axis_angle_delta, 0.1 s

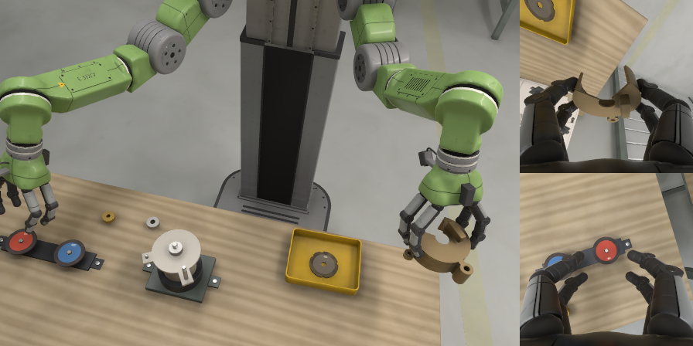R 574 -413 91, 38 -17 -91, -28 -96 6, 61, tips 19 -39 147, 18 38 146, -18 38 146, -18 -39 147. L 483 377 197, 34 15 -93, -43 90 -1, 80, tips 18 49 146, 18 -47 147, -18 -47 146, -18 49 147. Base. Camera 941 148 859, -61 -13 -78, -25 97 3

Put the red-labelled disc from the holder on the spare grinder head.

right position: 0.8 -0.3 -0.8; rotation: 0.40 0.92 0.00 6.2; gripper: 6.1; thumb: 0.0 0.0 0.0; index: 0.0 0.0 0.0; middle: 0.0 0.0 0.0; ring: 0.0 -0.1 0.0
left position: 0.0 0.0 0.1; gripper: 6.5; thumb: -0.1 -3.1 -0.5; index: 0.5 5.1 -1.4; middle: 0.5 5.0 -1.4; ring: 0.5 -5.3 -1.5
base: 0.0 0.0 0.0
